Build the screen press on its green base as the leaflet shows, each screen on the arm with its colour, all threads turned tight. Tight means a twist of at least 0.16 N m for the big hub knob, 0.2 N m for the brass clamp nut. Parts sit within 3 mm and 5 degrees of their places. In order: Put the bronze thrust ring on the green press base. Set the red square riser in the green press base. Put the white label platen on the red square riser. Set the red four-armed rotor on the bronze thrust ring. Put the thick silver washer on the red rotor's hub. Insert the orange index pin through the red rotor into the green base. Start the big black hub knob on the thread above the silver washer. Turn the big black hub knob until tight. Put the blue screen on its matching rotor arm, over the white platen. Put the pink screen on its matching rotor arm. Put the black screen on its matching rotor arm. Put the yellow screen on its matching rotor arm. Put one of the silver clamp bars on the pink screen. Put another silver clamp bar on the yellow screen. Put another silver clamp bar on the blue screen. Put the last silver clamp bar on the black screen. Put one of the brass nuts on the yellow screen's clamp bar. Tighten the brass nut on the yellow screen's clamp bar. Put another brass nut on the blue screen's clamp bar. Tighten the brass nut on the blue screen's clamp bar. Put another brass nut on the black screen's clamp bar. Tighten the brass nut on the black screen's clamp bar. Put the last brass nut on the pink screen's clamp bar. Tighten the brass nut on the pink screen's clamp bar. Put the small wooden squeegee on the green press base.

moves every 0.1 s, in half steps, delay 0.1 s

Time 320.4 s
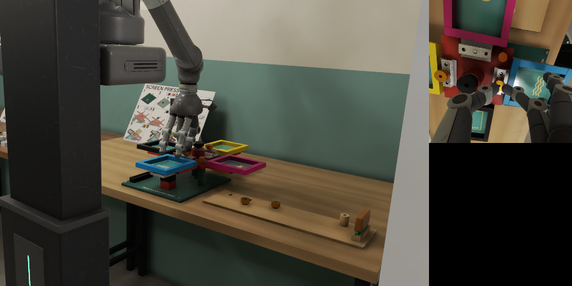C513 R481580594500600500444500417004t500485674i530596676m500512677r470595676e430428580

R501502502499570498500t500491502i500522486m500509502r500521487
R500500500500528500500t500490502i500519486m500511502r500518488
Rt500489502i500513489m500508501r500513490
Rt500492501i500508493r500509493
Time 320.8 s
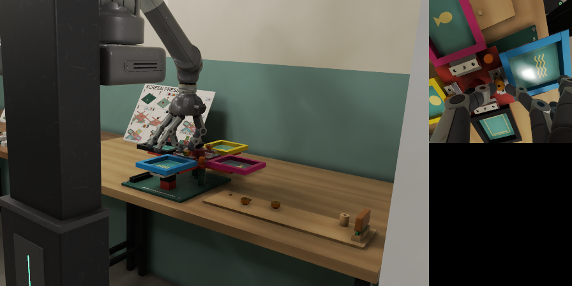C513 R481580594500600500415500447019t500478675i530619662m500521678r470618663e423432581

R500500500500496500500t500496500i500504498
R500496500500466500500t500497500m500504500
R502490501500424500500i500501500m500503500r500501499
R504490499500400500500t500499500
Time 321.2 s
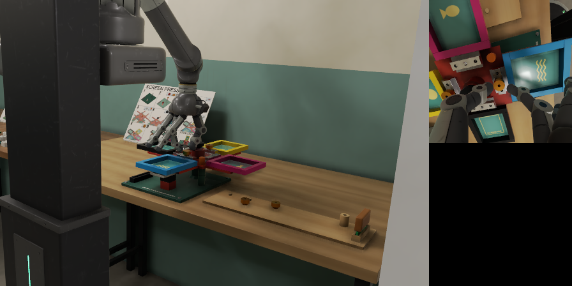C513 R481580594500600500427500432029t500472676i530624657m500524678r470623658e425431581

R504496499500394500500
R502498499500394500500r500502498
R500498500500394500500
R500500500500394500500
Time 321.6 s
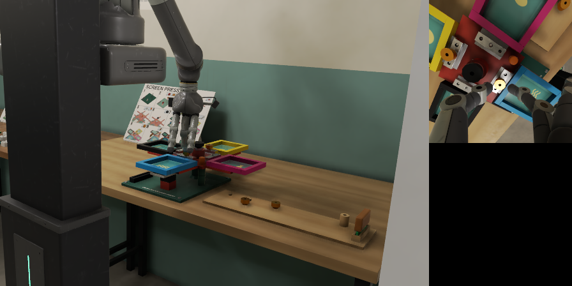C513 R482579594501600500500500400030t500472676i530625657m500525678r470623659e435424579

R502500499500394500500
R502500501500394500500
R502500499500396500500
R500498500501396502500
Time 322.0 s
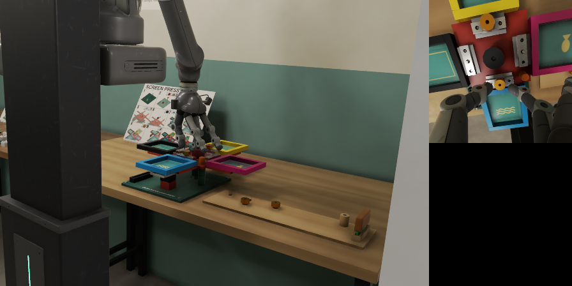C513 R482579594501600500573500432030t500472676i530625657m500525678r470623659e446419576

R500500500499396502500
R501512502500436500500
R501526502500494500500t500502500m500499500r500502498
R499524498500516500500t500505500m500496500
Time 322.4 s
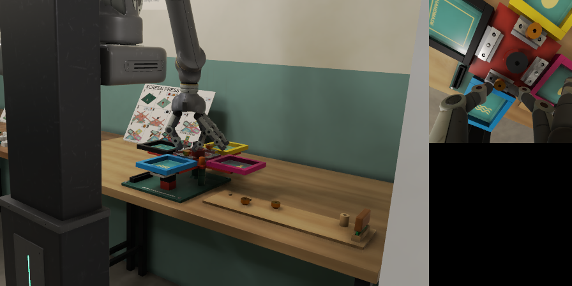C513 R482581594500600501599500484030t500472676i530625657m500525678r470623659e456418573

R499512498500510500500
Rt500502500m500495500
Rt500499500m500495500
Rt500507498i500499501m500491497r500502498
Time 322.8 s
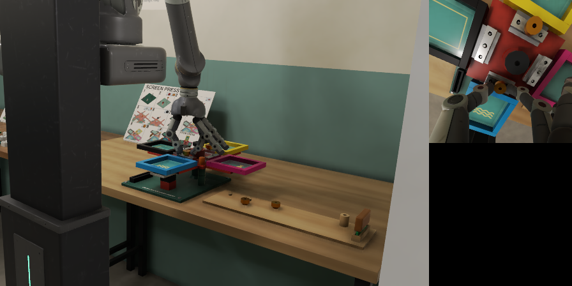C513 R482583594500600500597500478024t500475676i530625657m500522678r470622660e457420575

Rt500518494i500496504m500477490r500499501
Rt500527488i500492507m500464481r500495504
Rt500528488i500491507m500463480r500492506
Rt500528488i500492507m500462480r500492506
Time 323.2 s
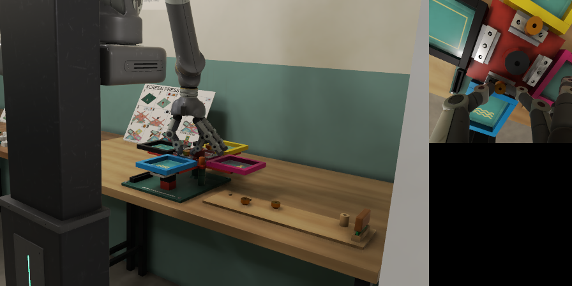C513 R482583594500600500597500478019t500477675i530620662m500520677r470618663e457420575

Rt500527488i500492506r500492506
Ri500492505r500492505
Ri500492505r500493504
R502498499500502500500i500494504r500496503
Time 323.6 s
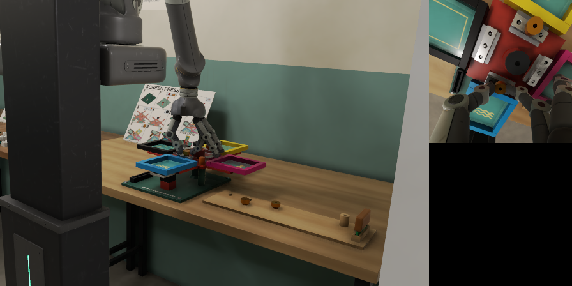C513 R482583594500600500598500478019t500477675i530609669m500520677r470607670e457420575

R502498499500512500500i500493504r500494503
R502498499500526500500i500495503r500496502
R502498499500534500500r500499500
R501498498500536500500i500498501r500497501
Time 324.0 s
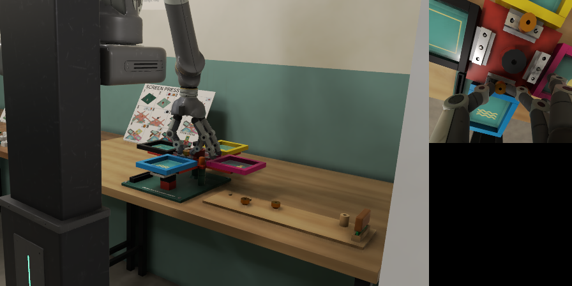C513 R482583594500600500594500466019t500477675i530602674m500520677r470602674e456421575

R501498498500538500500
R501498498500540500500r500495502
R499498498500540500500i500498500r500495502
R501498498500540500500
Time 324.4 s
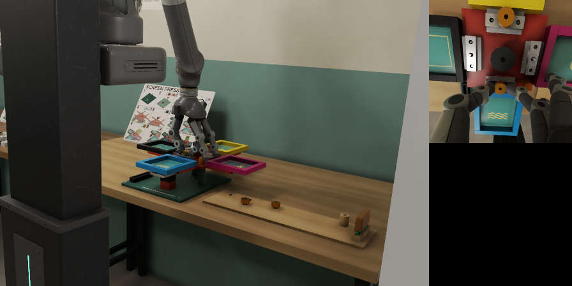C513 R482583594500600500580500440019t500477675i530600675m500520677r470598675e452421577

R501498498500540500500i500497501
R501498498500540500500i500496502
R499498498500528500500
hold
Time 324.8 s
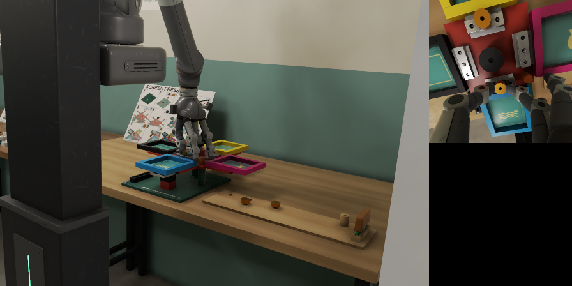C513 R482583594500600500560500420020t500477675i530596676m500520677r470595676e448423578

hold
hold
R502498499500514500500
R502498499500526500500
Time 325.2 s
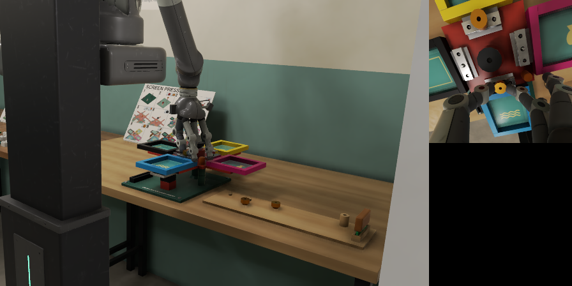C513 R482583594500600500558500418020t500477675i530594677m500520677r470595676e447423578

R502498499502532499500
R504498501502534499500
R504498501500534500500
R504498501500534500500
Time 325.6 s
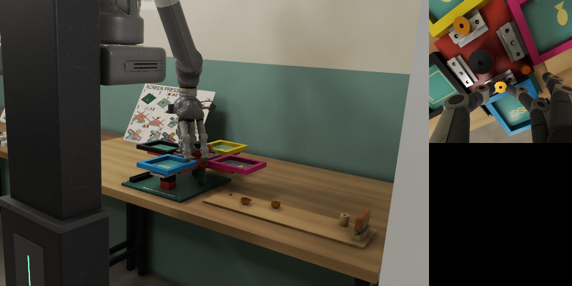C513 R481583594500600500536500407018t500478675i530594677m500519677r470595676e444424579

R504498501500534500500
R502498501500534500500
R502498499502536499500
R502500499502534499500
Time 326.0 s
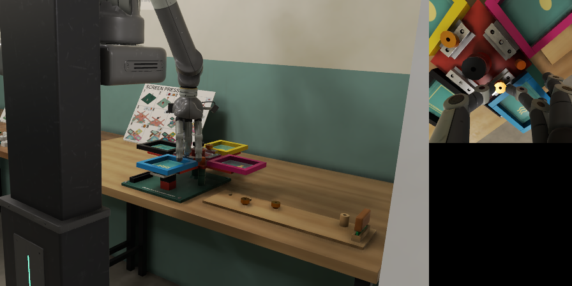C513 R482583594500600500512500401018t500478675i530594677m500519677r470595676e440425580

R502500499500520500500
hold
hold
R501498498500518500500
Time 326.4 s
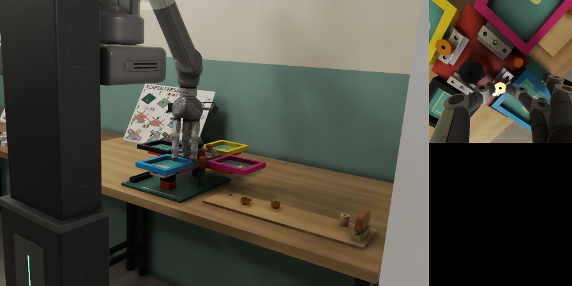C513 R481583594500600500500500400018t500478675i530594677m500519677r470595676e438426580

R501498498500534500500
R501500498500540500500
R501498498500540500500
R501498498500526500500
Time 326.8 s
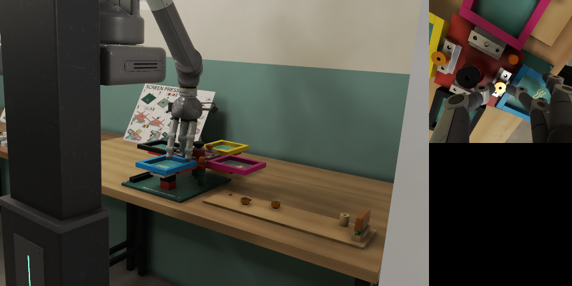C513 R481583594500600500478500403019t500478675i530594677m500520677r470595676e436427581

R503500497500512500500
hold
hold
R502500499500500500500
